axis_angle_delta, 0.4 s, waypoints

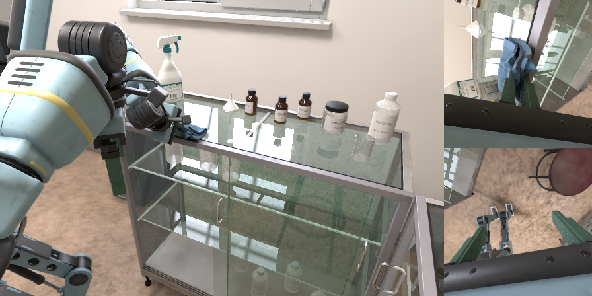R 360 -319 1148, 0 1 -100, 0 -100 -1, 110. L 535 78 1001, 54 58 -62, -42 -45 -79, 9. Camera 406 -809 1453, 25 83 -50, 96 -28 0

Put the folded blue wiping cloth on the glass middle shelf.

right position: 0.0 0.0 0.1; rotation: -0.98 0.00 -0.21 0.3
left position: -0.7 -0.9 3.2; rotation: -0.74 0.66 0.07 4.4; gripper: 0.6
